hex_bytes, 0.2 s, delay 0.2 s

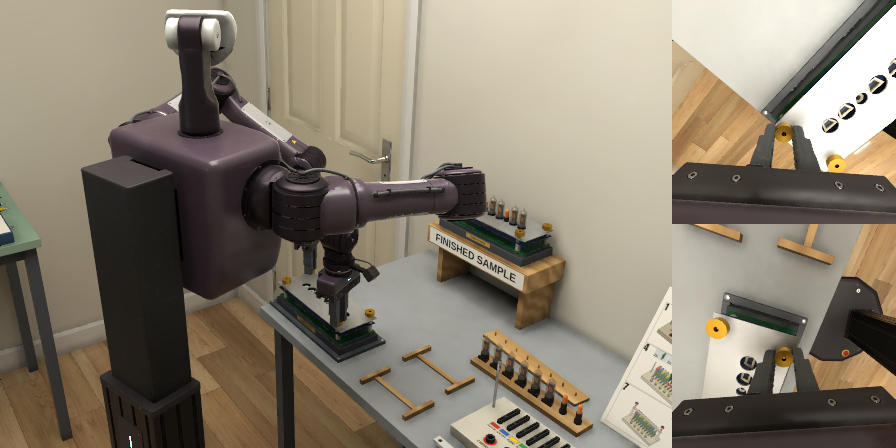R 12 853 1332, 0 100 0, -54 0 -84, 21. L -59 853 1573, 0 100 0, -29 0 -96, 20. Base. Camera 1741, 0 42 91, 100 -1 0

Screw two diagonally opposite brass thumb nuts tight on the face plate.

802803801804813D60B7F7FD7FA7F6800800D39B70800800800
